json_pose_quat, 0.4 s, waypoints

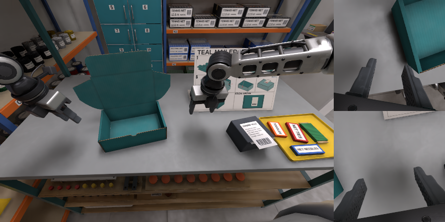R 450 -251 126, 20 -4 -98, -15 -99 1, 73. L 496 213 161, 15 -20 -97, -52 -85 9, 40. Base. Head -15 45. Camera 119 -21 499, 68 -18 -71, -26 -97 0
{"right": {"position": [0.450, -0.251, 0.126], "rotation": [0.010, 0.992, -0.075, 0.100], "gripper": 0.073}, "left": {"position": [0.496, 0.213, 0.161], "rotation": [0.075, 0.956, -0.266, 0.097], "gripper": 0.040}, "base": [0.000, 0.000, 0.000], "head": [-0.260, 0.784]}

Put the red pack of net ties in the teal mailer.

{"right": {"position": [0.390, -0.395, 0.125], "rotation": [0.026, 0.982, -0.139, 0.123]}}
